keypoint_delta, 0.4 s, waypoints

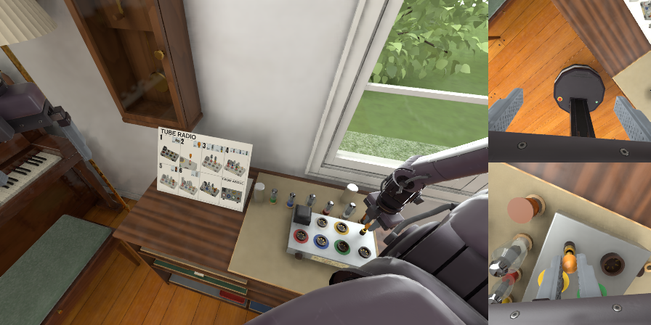R 438 670 345, 0 100 0, 20 0 -98, 17. L -333 248 237, 0 100 0, 88 0 48, 110. Base. Head -29 46. Camera 797, 0 72 70, 100 0 0

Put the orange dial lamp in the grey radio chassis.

R501510499500500494498500507 L500500500500500500500500500 B500500500 E501500
